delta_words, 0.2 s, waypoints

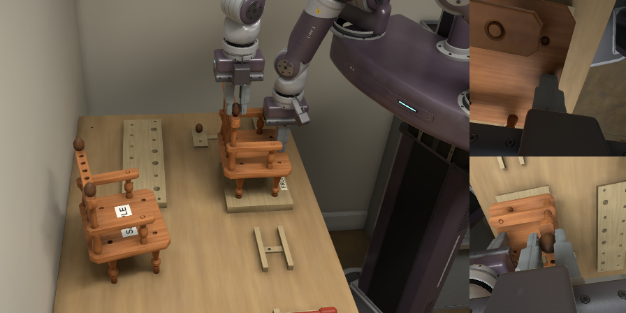R 40 637 996, 0 100 0, -99 0 -14, 19. L 155 791 1079, 0 100 0, 99 0 14, 0. Base. Camera 925, 4 61 79, 100 -6 0

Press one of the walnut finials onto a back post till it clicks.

R down 10 cw 1 close 18 L down 3 near 1 B500500500
